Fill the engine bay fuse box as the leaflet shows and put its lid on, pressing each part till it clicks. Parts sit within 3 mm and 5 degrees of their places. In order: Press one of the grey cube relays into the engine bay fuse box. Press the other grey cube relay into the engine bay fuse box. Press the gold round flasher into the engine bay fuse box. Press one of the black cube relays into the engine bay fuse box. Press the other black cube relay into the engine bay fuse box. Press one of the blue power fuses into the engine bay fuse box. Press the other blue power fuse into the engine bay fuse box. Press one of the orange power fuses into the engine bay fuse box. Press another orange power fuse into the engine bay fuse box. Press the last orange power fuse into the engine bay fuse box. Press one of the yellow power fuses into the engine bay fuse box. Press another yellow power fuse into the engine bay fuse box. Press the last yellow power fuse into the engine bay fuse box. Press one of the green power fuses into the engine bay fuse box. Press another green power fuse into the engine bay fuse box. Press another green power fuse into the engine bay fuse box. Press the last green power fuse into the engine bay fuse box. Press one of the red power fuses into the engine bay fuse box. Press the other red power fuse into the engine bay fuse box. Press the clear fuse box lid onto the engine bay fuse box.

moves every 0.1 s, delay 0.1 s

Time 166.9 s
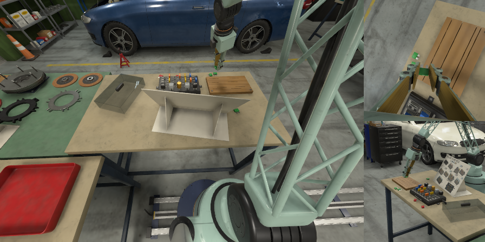C554 R557611447513595529531524408028e549457331

R455504496492505518500
R460506496491505518500
R466508497490505518500
R470509498489505518500
R474509498489505517500
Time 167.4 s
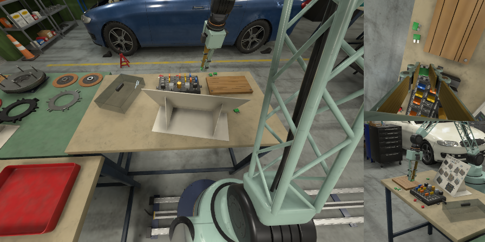C554 R536614445489598514515516402028e549462338

R478510498489505516500
R484511499490505514500
R490510498491504512500
R495511499495502508500
R498513500498501505500
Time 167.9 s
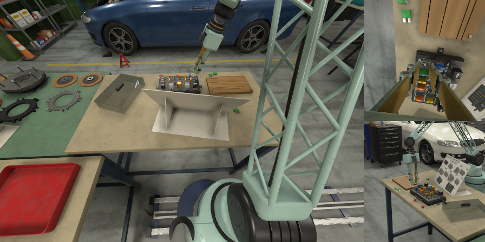C554 R527618444468595500504501400028e553469349

R500510500
hold
R500500499
hold
hold
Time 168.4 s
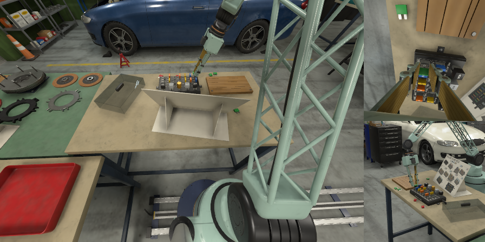C554 R527621444465594499504500400028e554471350

R500503500
R499506500
R499507500
R500505500
R503502500
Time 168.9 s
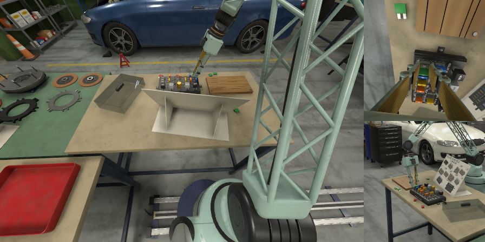C554 R527624444465594499504500400028e554472352

R505501500
R506500500
R508500500
R509500501
R508500501500500498490
